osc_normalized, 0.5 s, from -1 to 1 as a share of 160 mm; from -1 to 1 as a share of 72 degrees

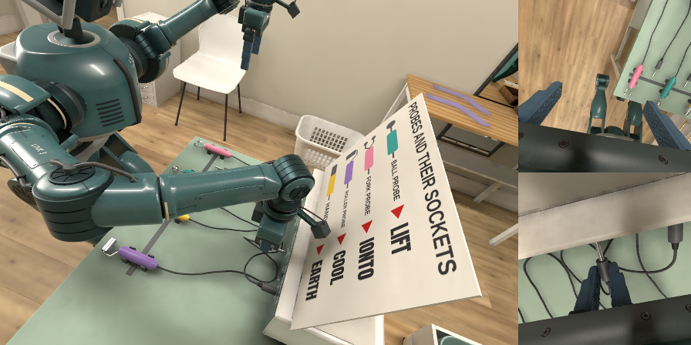R 583 -229 63, 2 -1 -100, -10 -100 1, 14. L 404 182 278, 0 0 -100, 0 -100 0, 110. Base. Camera 532 -544 572, -2 71 -70, 96 22 20

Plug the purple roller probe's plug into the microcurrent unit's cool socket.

[0.011, -0.005, 0.017, 0.008, 0.076, 0.001, 1.00, 0.000, 0.000, 0.000, 0.000, 0.000, 0.000, -1.00, 0.000, 0.000, 0.000]
